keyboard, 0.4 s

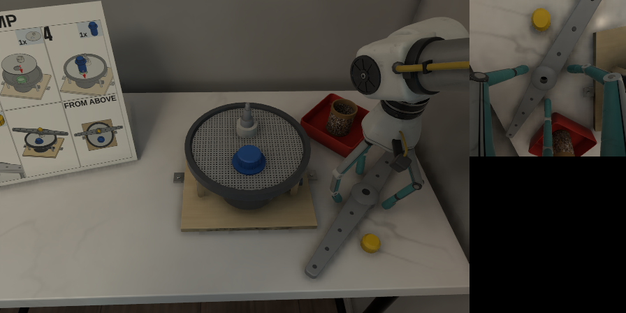R 246 540 394, 0 100 0, -78 0 63, 84, tips 0 -48 199, 42 24 200, -42 24 199. Base. Camera 560, 1 75 66, 100 -1 0

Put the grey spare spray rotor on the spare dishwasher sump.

> f1 x2 thumb 0 3 1 index -3 -1 0 middle 3 -2 0
